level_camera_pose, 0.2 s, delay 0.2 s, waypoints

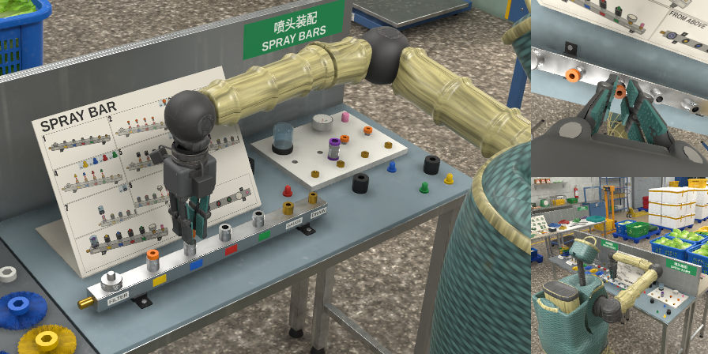R -96 949 1313, 0 100 0, 78 0 62, 18. Base. Camera 1050, 2 54 84, 100 -4 0
R476737578500600500578500562018 B500500500

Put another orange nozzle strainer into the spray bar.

R476741578500600501578500562013
